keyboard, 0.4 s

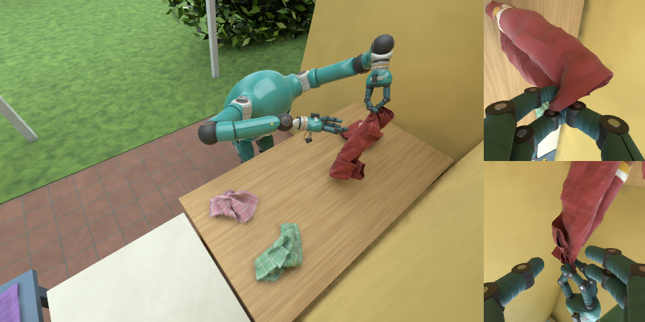R 414 603 701, 100 8 1, -4 34 94, 45, tips 0 -31 145, 12 31 147, -12 31 147. L 542 544 735, 6 82 -58, 57 -50 -65, 0, tips 0 -2 142, 12 -14 146, -12 6 142. Base. Camera 1763, 2 76 65, 100 -2 0

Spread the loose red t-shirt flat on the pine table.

R> x1
